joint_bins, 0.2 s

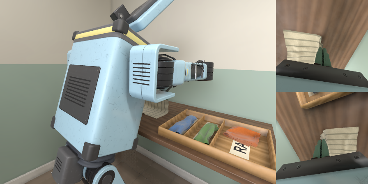R joints 108 14 -96 88 74 -79 -14, 543 -18 969, 29 1 -96, -96 -1 -29, 2. L joints 105 45 -93 103 72 -77 -28, 541 219 962, 29 1 -96, 96 1 29, 2. Torso joints 468. Base. Camera -370 -511 1246, 74 64 -22, 66 -75 2

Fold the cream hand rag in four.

126 132 124 146 113 130 146 1 124 135 126 145 113 132 141 1 128 128 128 128
